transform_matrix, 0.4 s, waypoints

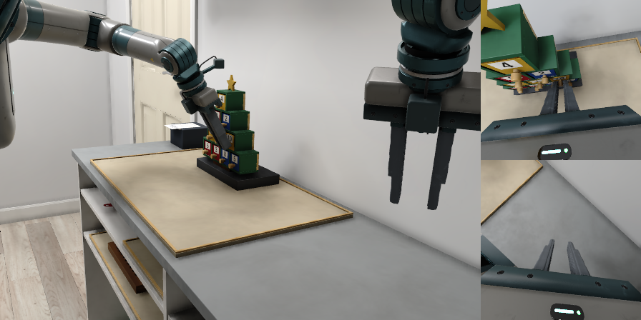R 562 -439 207, 31 22 -93, 58 -82 0, 34. L 641 228 122, 50 0 -87, 0 -100 0, 13. Base. Camera 86 -796 395, 49 83 -26, 86 -50 3
right matrix: 0.758 0.576 0.307 0.562 0.534 -0.818 0.216 -0.439 0.375 0.000 -0.927 0.207; gripper: 0.034
left matrix: 0.868 -0.003 0.497 0.641 -0.002 -1.000 -0.002 0.228 0.497 0.001 -0.868 0.122; gripper: 0.013
base: 0.000 0.000 0.000

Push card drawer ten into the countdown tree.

right matrix: 0.758 0.577 0.304 0.563 0.536 -0.816 0.216 -0.439 0.373 0.000 -0.928 0.206
left matrix: 0.868 -0.001 0.496 0.643 -0.004 -1.000 0.005 0.229 0.496 -0.007 -0.868 0.122; gripper: 0.021
